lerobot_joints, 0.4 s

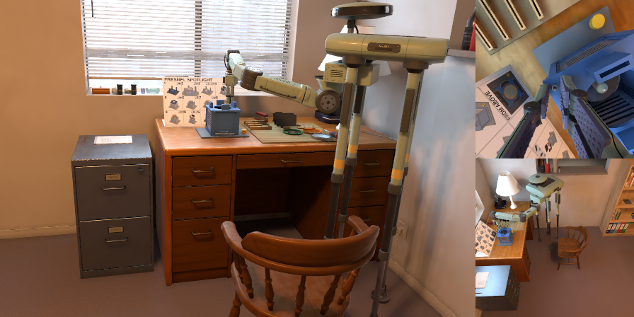R joints -23 102 82 75 81 101 114, 801 -159 166, 0 0 -100, -21 98 0, 15. Torso joints 604. Base. Camera -252 1900 576, 41 -86 -31, -89 -45 5
{"j1.pos": -22.8, "j2.pos": 101.5, "j3.pos": 81.7, "j4.pos": 74.8, "j5.pos": 81.0, "j6.pos": 101.0, "j7.pos": 114.0, "grip.pos": 13, "t1.pos": 603.7, "forward.pos": 0.0, "left.pos": 0.0, "turn_left.pos": 0.0}

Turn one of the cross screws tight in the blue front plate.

{"j1.pos": -24.0, "j2.pos": 103.5, "j3.pos": 84.1, "j4.pos": 76.0, "j5.pos": 78.3, "j6.pos": 99.1, "j7.pos": 59.6, "grip.pos": 13, "t1.pos": 603.7, "forward.pos": 0.0, "left.pos": 0.0, "turn_left.pos": 0.0}
